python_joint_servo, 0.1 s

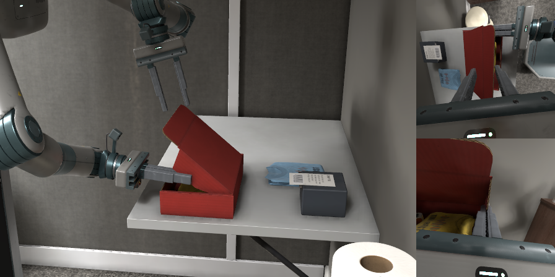R joints 29 29 -97 96 -59 -86 116, 554 -138 100, 99 -5 -10, -5 -100 -5, 2. L joints 61 17 -79 119 49 -102 10, 504 -18 257, 27 -8 -96, -96 -13 -26, 48. Torso joints 898. Base. Camera 768 -1348 634, -13 94 -33, 99 13 0
right.servo_j([0.498, 0.508, -1.693, 1.671, -1.021, -1.495, 2.029])
right.gripper.move(0.002)
left.servo_j([1.058, 0.292, -1.376, 2.082, 0.861, -1.774, 0.171])
left.gripper.move(0.048)
torso.move(0.898)
base.move(0.000, 0.000, 0.000)

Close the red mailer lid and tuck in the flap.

right.servo_j([0.497, 0.507, -1.692, 1.669, -1.023, -1.496, 2.032])
right.gripper.move(0.004)
left.servo_j([1.085, 0.284, -1.385, 2.022, 0.906, -1.768, 0.086])
